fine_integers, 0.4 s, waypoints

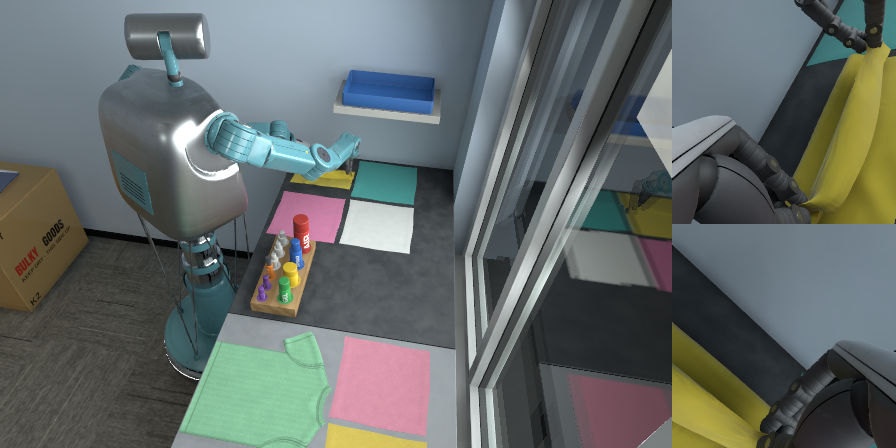R 640 -161 51, 1 0 -100, 87 50 1, 0, tips 15 30 124, 21 44 123, 6 42 123. L 536 2 51, 0 0 -100, -100 -1 0, 0, tips 16 -33 123, 21 -45 124, 4 -43 124. Base. Camera -591 -1135 1193, 56 47 -68, 66 -75 2
63993,-16090,5137,15660,27167,54,0,1523,3042,12388,2104,4363,12318,632,4217,12303,53603,167,5060,22312,-22062,-25,0,1632,-3334,12298,2139,-4497,12383,393,-4296,12364,0,0,0

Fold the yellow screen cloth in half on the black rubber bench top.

64102,-16090,4934,15641,27175,62,0,1754,5528,11415,1849,3040,11631,478,3764,12027,53706,250,4868,22316,-22075,-51,0,1789,-5488,11447,1810,-2900,11556,470,-3789,12054,6,2,1
